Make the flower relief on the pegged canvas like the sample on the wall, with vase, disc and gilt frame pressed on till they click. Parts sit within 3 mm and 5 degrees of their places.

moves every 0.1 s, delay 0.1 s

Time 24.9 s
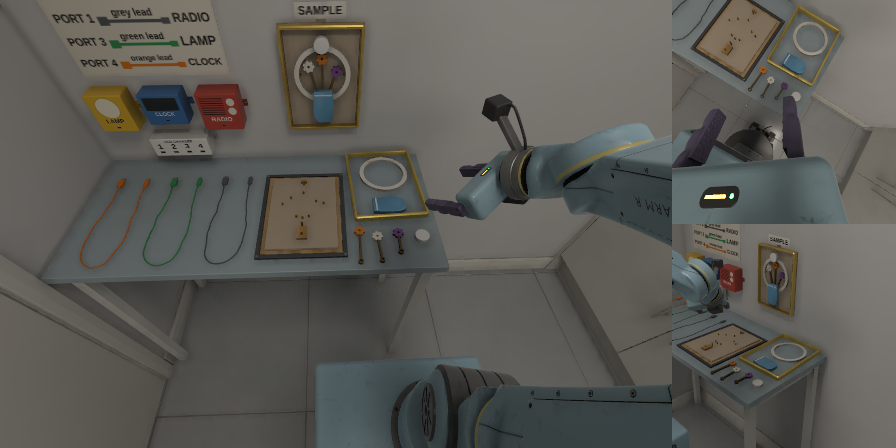C551 R549586347462563568572474564072e543517244

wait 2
R501501500500499499500
R502502501500498497500
R503504502499498495500
R504505503499497493500
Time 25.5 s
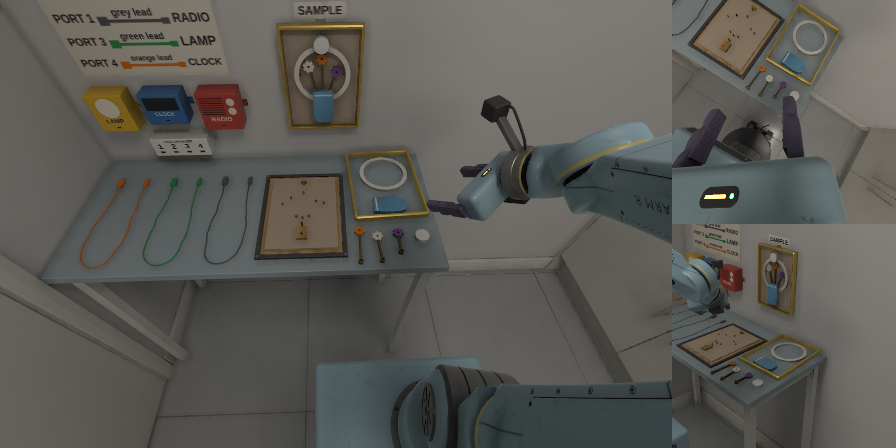C551 R549587347463564567570472565072e543517244

R505507504499495491500
R507508504499494489500
R509509505499493487500
R510510506499492486500e505498512
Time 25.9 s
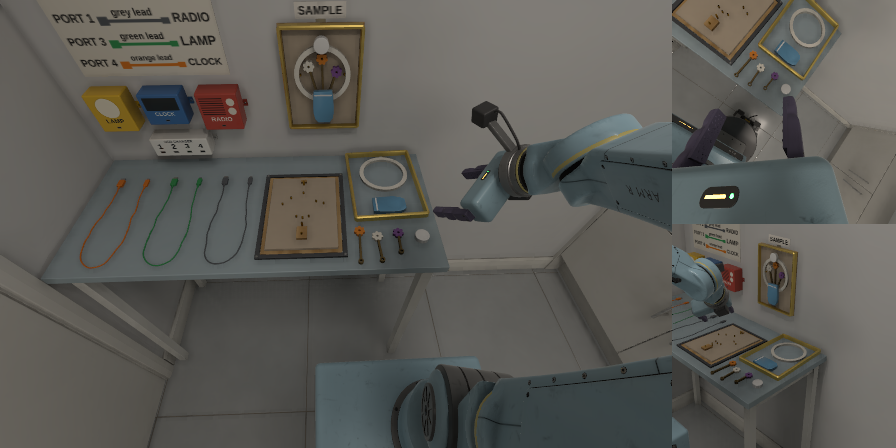C551 R552590349468570564560463571072e544516248

R512511507499490484500e506498514
R513511508498489482500e504498515
R514511510498488480500e503498517
R516511512499486479500
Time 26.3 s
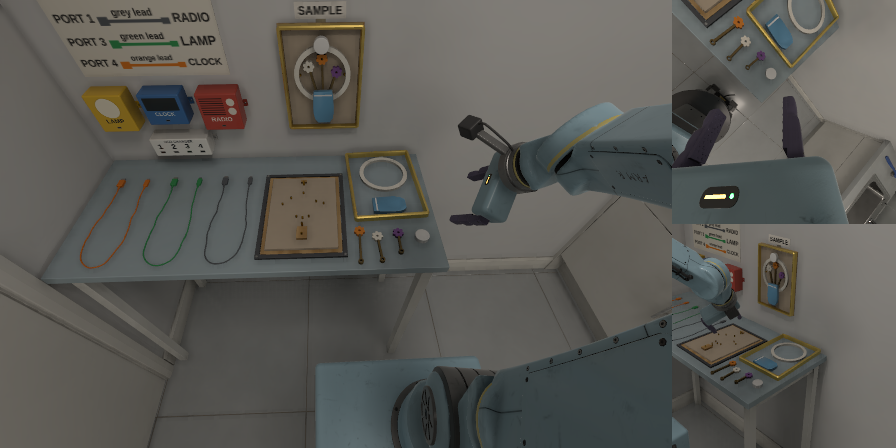C551 R557595352478578558537452579072e546516254

R517510513499485478500
R518509515498484476500
R518509517498483475500
R518508519499480474500
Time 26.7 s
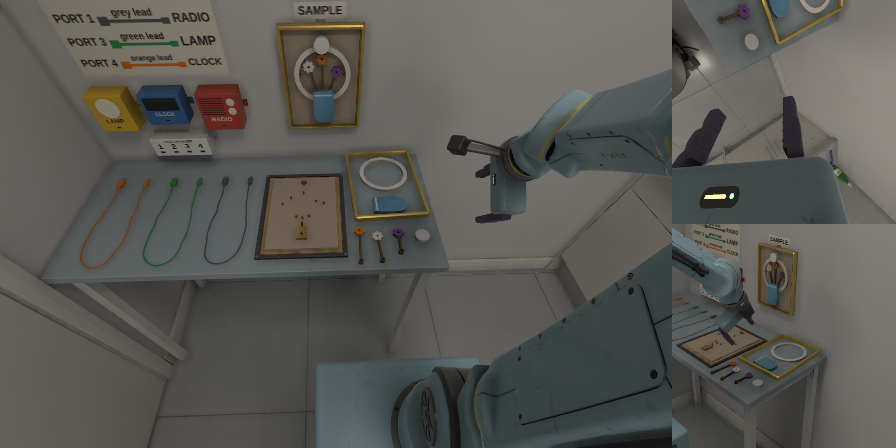C551 R565599358493585553499447585072e546515263

R517507522499478473500
R516505525498477473500
R515504527498476472500
R513502529498475471500
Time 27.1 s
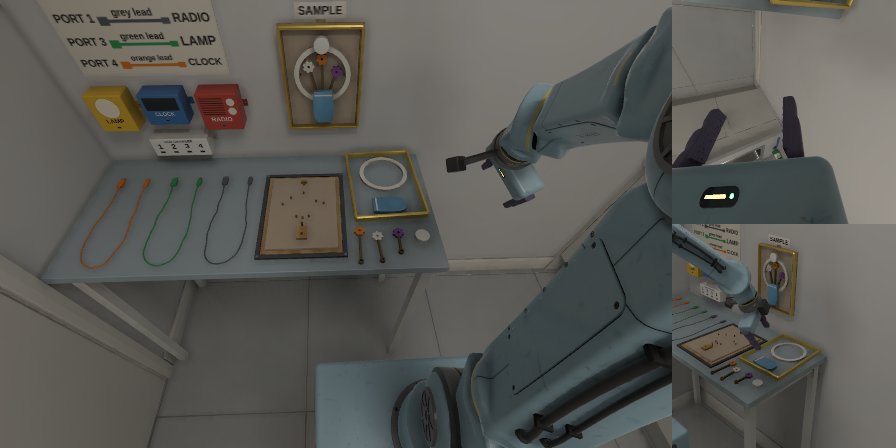C551 R572602369510585552450459577072e546516275

R510501532498474471500e494505528
R507501534498472471500e491506530
R502501536498470471500
R499500537498469471500
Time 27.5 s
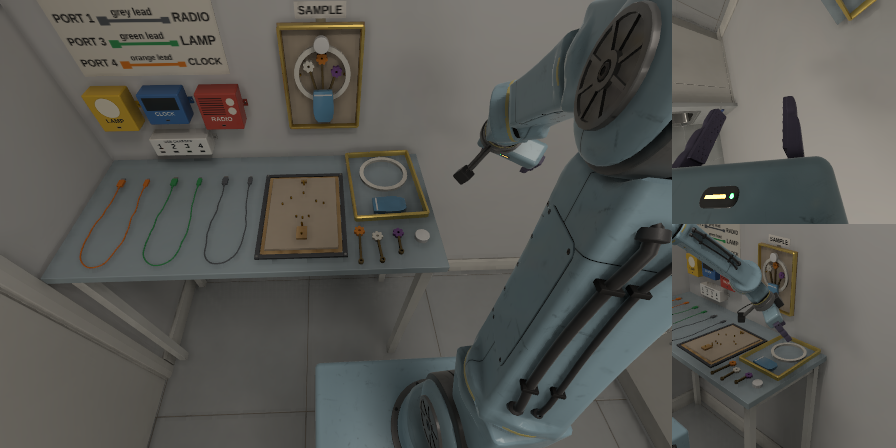C551 R576602383524579557412492548072e545518287

R493501539497468470500
R488502538497468471500
R484503538497467471500
R480505537496466471500
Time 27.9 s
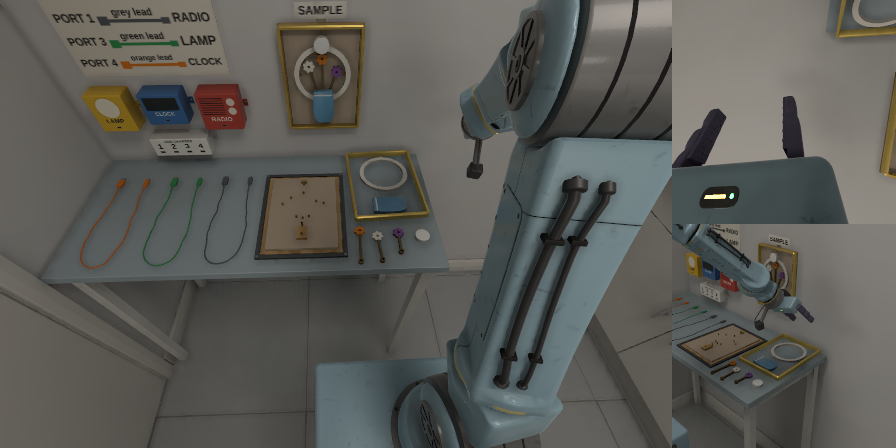C551 R572603400527570566406535500072e540521300

R474508535496466472500
R471510533496465472500
R468513531495465473500e483514524
R467515526495466474500e482515523
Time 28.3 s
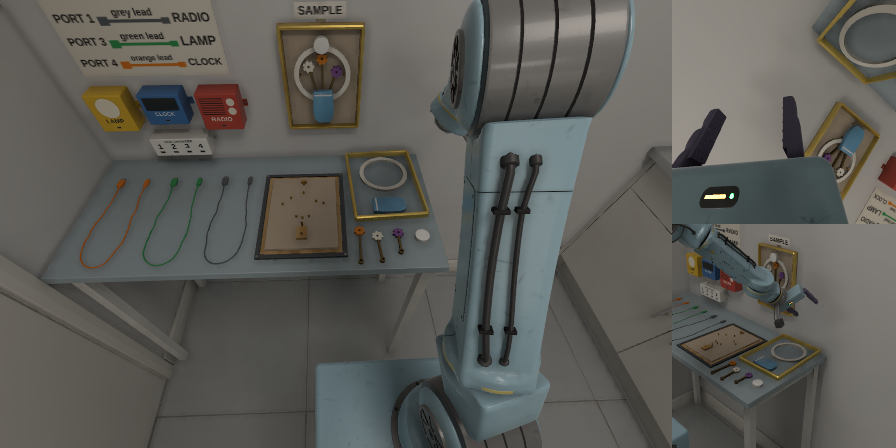C551 R561607415519565574441568456072e534527311

R463518523494464474500e480516522
R463520520494465475500e481516520
R465521515494467476500e482516518
R465523512494467477500e482516517
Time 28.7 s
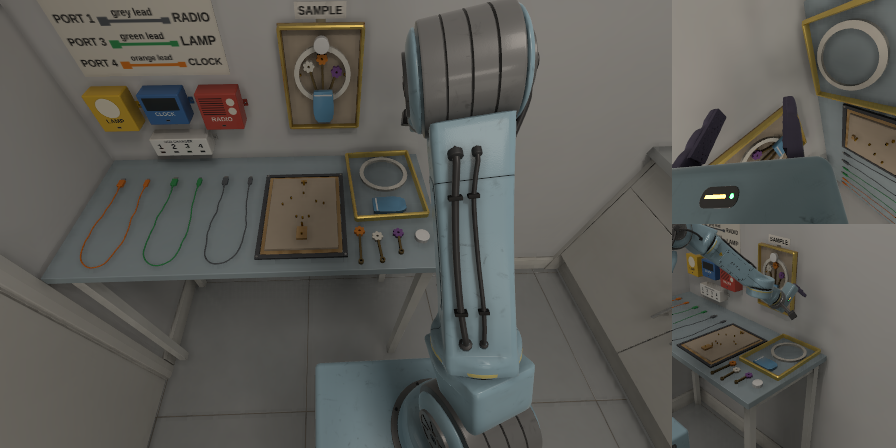C551 R545616424504567574501574433072e527533321

R467525508493468478500e482516516
R471525504493470479500e483516514
R472525502493471481500
R474525500493472482500
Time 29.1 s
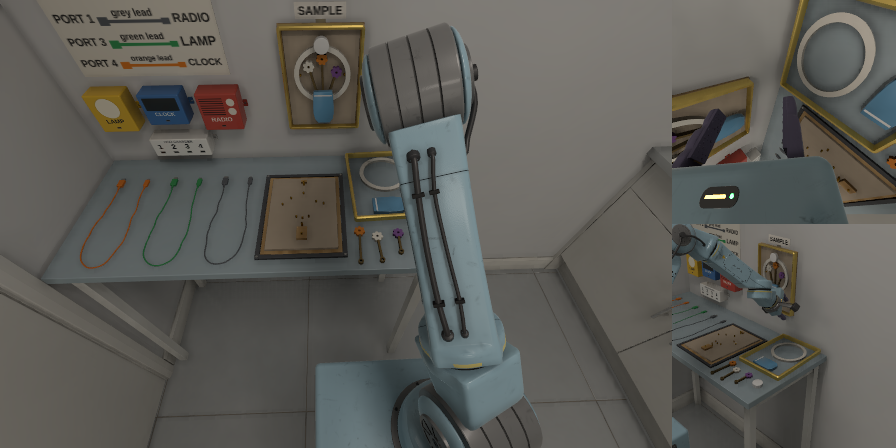C551 R531627427494574567555558440072e519541328

R478525498493474483500
R481523496493476484500
R483522495493477485500
R486520495494479486500
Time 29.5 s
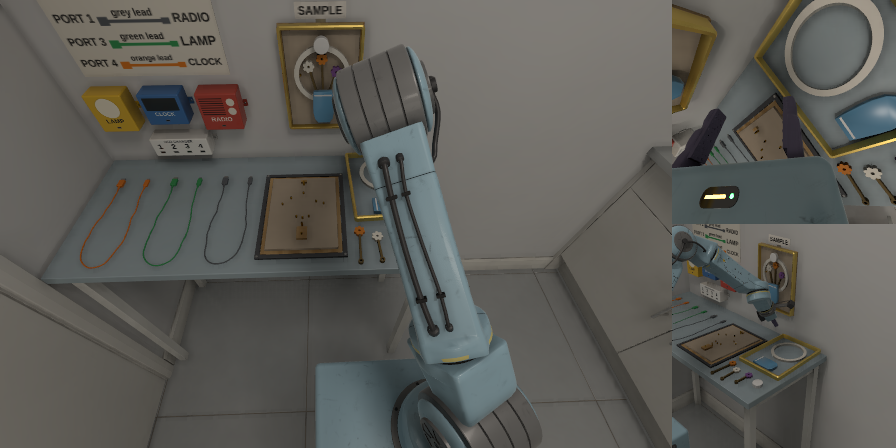C551 R521637426491583555587534464072e512547332

R489519495494481487500
R490517495494483488500
R492515495494485490500e493509504
R495513495495487491500
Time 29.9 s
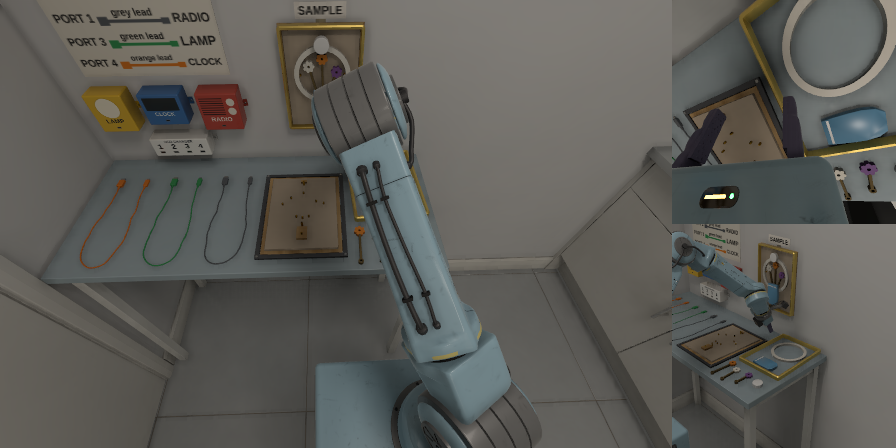C551 R517645423493589545598513488072e506553335

R496511496496489493500
R495509496497491494500
R497506497497493495500
R499504498498495497500
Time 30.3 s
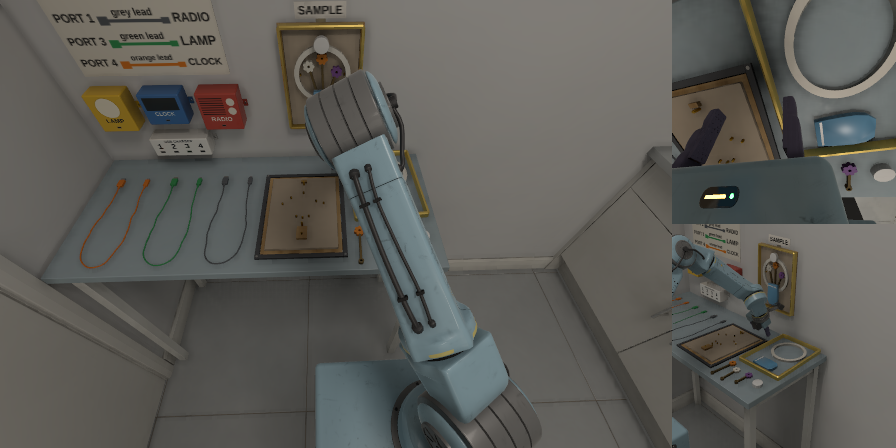C551 R515650421496592539600502504072e503556336

R500502499499498498500
hold
R499500500
hold
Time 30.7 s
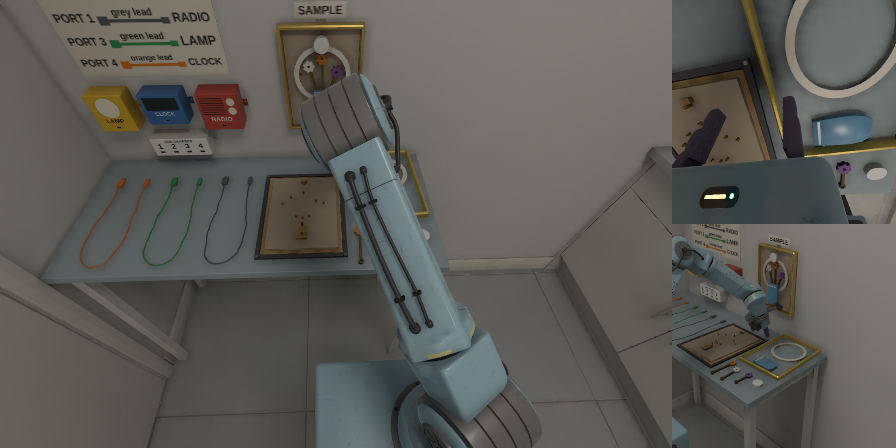C551 R515651421498593537600500507072e502557336

hold
R496505499500499500460
R492511498500498500460
R490519499500499501460
R491525501500499501460
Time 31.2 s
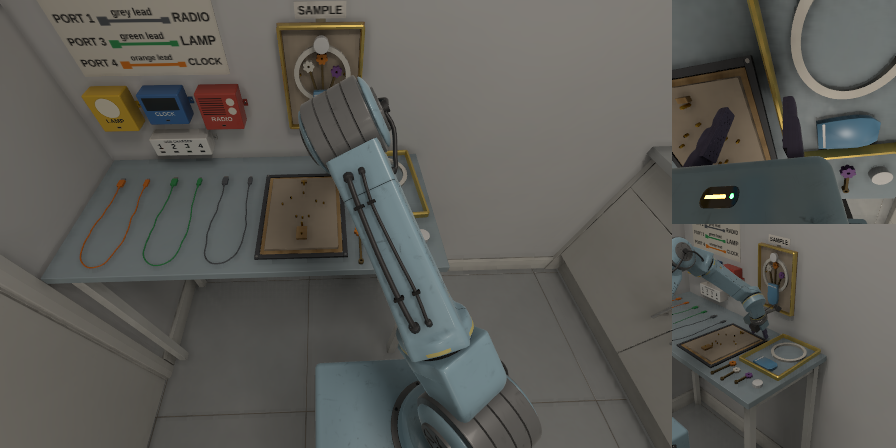C551 R512654421497593537600500509055e502558337

R494526504500499500470
R497522504
R500513502
hold
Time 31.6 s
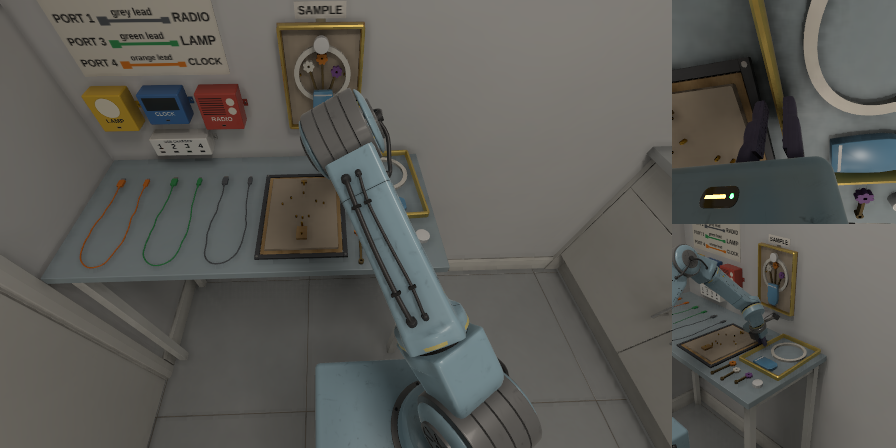C551 R510664422496593537600500510018e501564341

R500501500
hold
R500500500500500500482
hold
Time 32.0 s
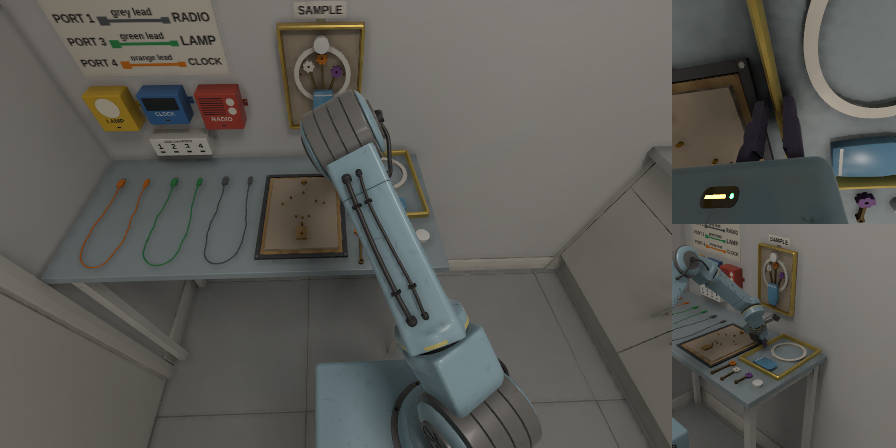C551 R510665422496593537600500510018e501565342

hold
hold
hold
hold
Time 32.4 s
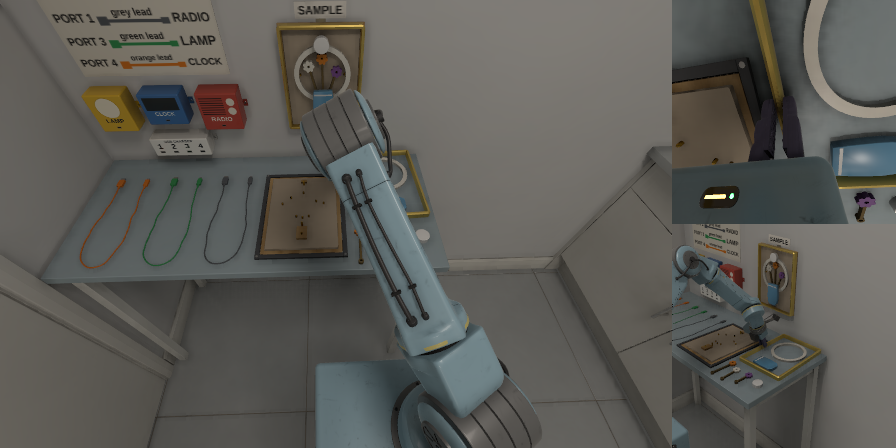C551 R510664422496593537600500510009e501565341

hold
hold
R500492500
R499483500
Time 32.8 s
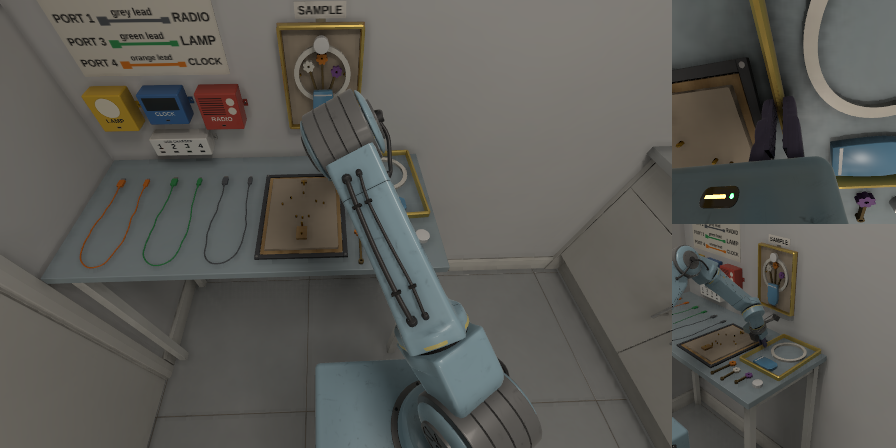C551 R510664422496593537600500510008e501565341

R494473497
R487469494
R472476487500501499500
R459486482
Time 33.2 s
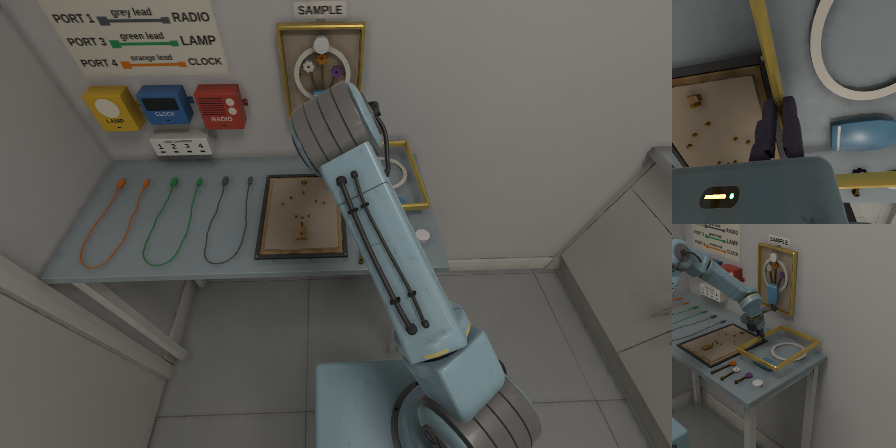C551 R506653420496593537600501509008e499559336

R452494479501501500500
R452498478501501500500
R452500478500501500500
R451500478500501499500
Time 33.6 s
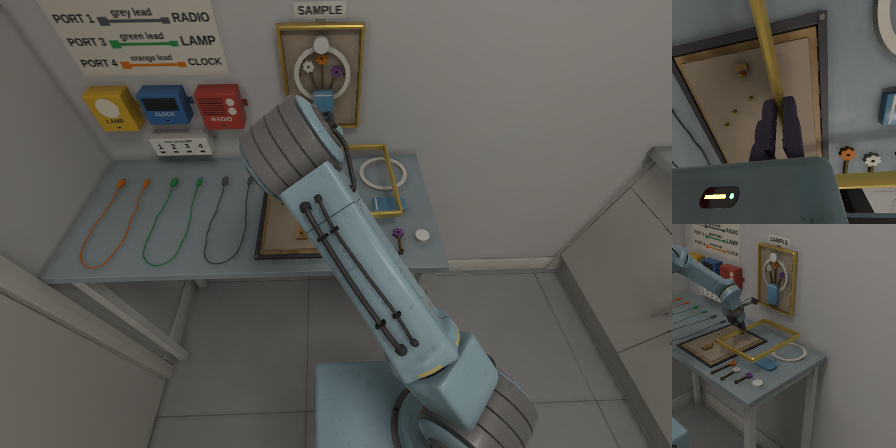C551 R485651410497593538600501507008e486558325

R452499478500501499500
R451501477500501500500
R452502478500501500500
R453504479
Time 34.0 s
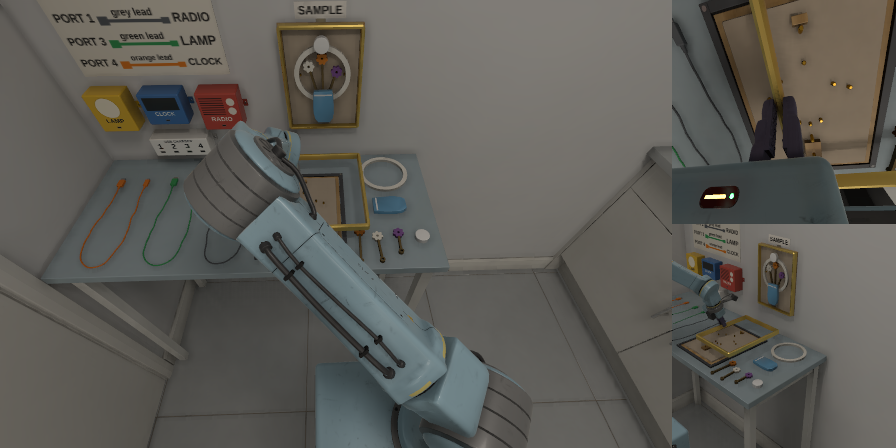C551 R464651400498593538600501505008e473561313

R464511484
R478516490
R490515495500501500500
R497511499e498505503
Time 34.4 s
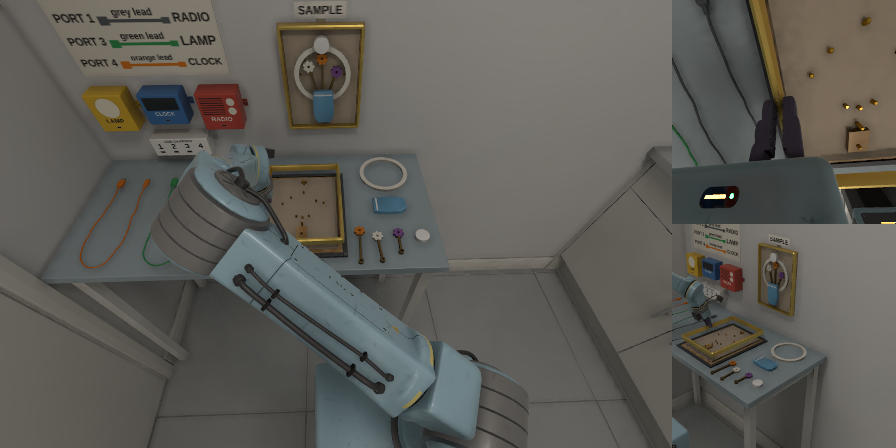C551 R451656394498593537600500505008e465567306

R500506500
hold
hold
hold
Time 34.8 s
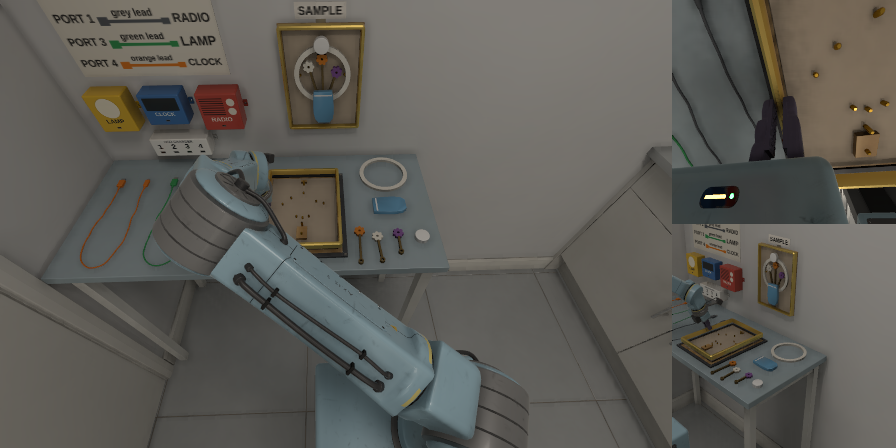C551 R450658394498593537600500504008e464568307

hold
R500502500
R500504500
R500506500500500499500
R501506499
R500505499
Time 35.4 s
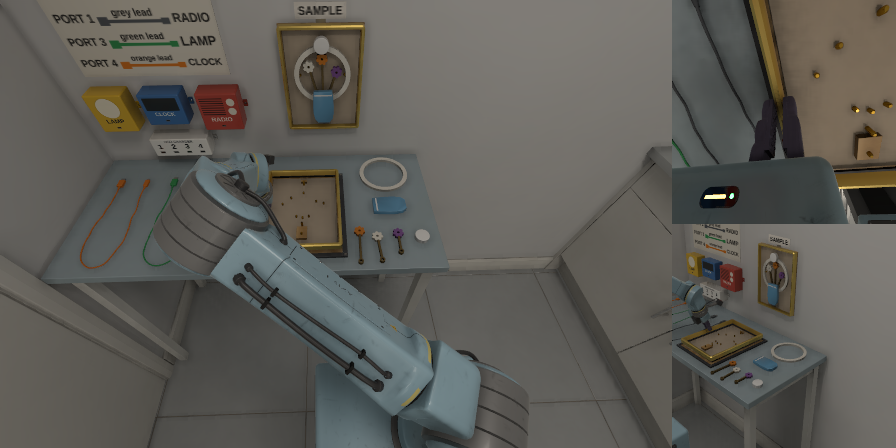C551 R450660394499593537600500504008e464569307

R500505500
R500506500
R501504500
hold
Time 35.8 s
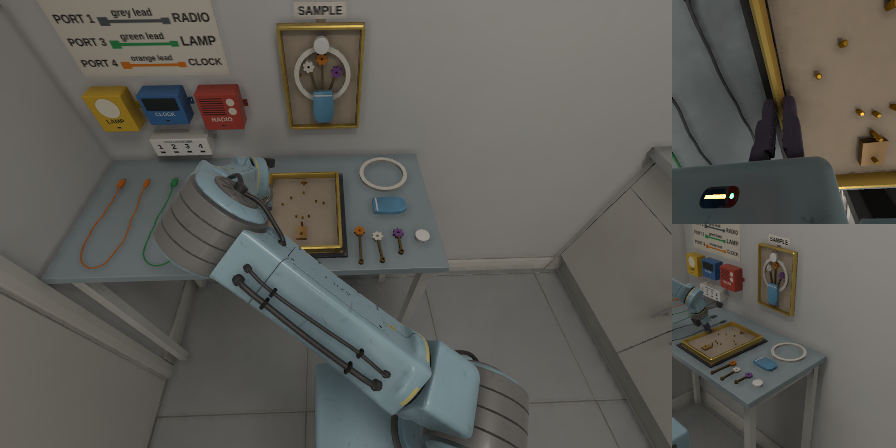C551 R450663394499593537600500504008e463571307

hold
R500500500500500500510
hold
hold
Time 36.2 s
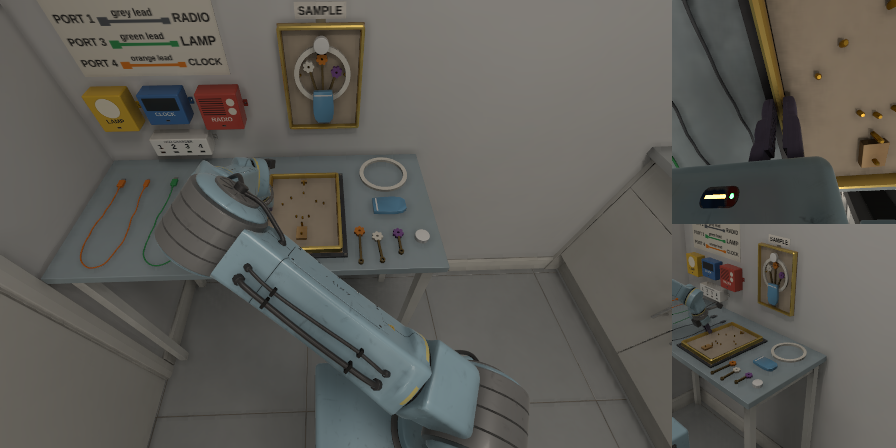C551 R451663394499593537600500504011e463571308

hold
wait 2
R501499500
R501493500
R501484500
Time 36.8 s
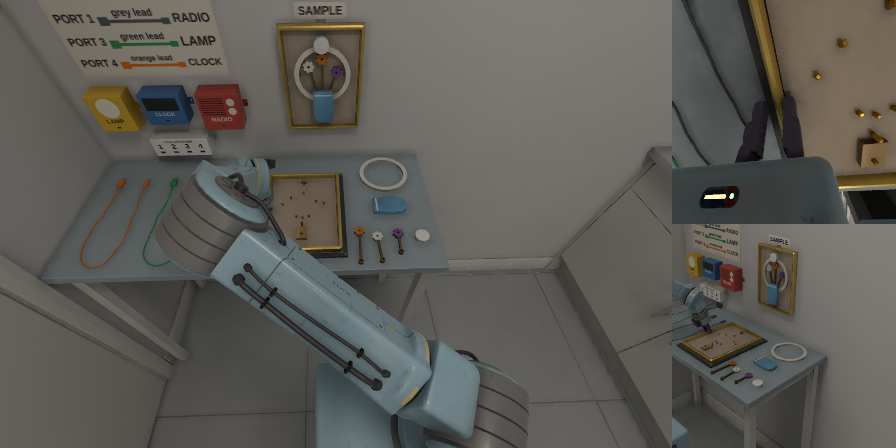C551 R451663394499593537600500504018e463571308

R500481500499499504500
R500484500497497509500
R500490501495496513500
R499495500495496515500
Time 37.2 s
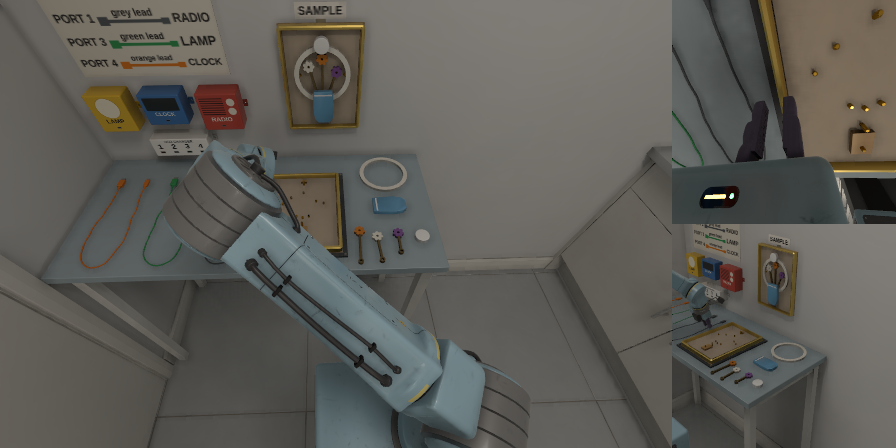C551 R451655394489593535599509507018e468564309

R499499499495496516500
R500499499495496516500
R499500500495496516500
R499500500495496516500
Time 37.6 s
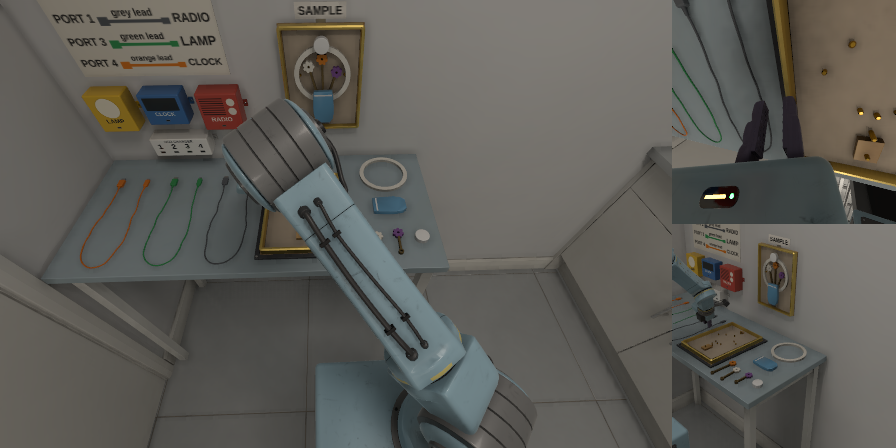C551 R450654394466590526594532511018e483556319

R499500499495496516500
R499500500495496517500
R499500500495496517500
R500501500495497517500
